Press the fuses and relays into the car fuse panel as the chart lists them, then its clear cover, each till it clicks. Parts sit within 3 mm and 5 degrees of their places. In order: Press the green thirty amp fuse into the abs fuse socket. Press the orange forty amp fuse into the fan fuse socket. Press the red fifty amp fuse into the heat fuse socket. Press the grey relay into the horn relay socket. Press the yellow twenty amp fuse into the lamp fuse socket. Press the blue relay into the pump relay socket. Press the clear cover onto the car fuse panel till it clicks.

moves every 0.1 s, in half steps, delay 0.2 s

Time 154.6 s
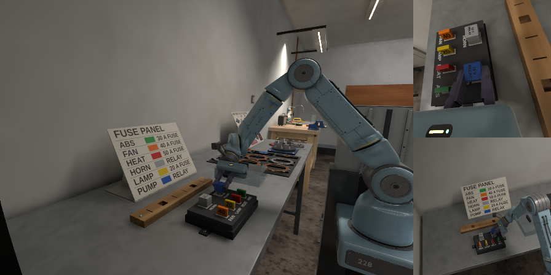C509 R508565408457555429414500552027e578474426

hold
hold
hold
hold
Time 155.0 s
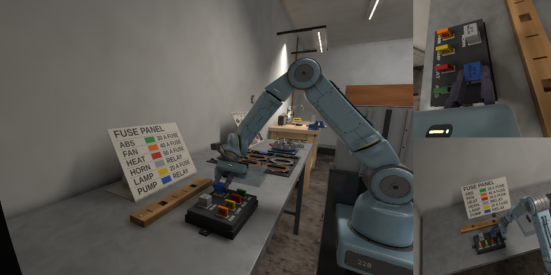C509 R508565408457557430414500552027e579474426

R500500500503500499500
R500504500
R500506500
hold
R502506501
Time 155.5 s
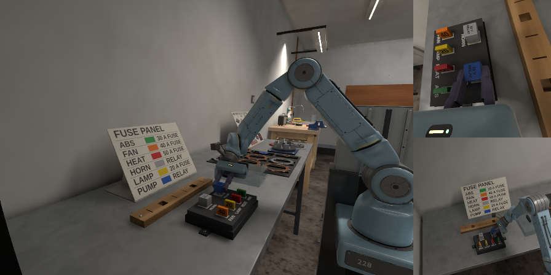C509 R508565408457558430414500552027e579473425

hold
R500506500
hold
R499506502
hold
R500506500
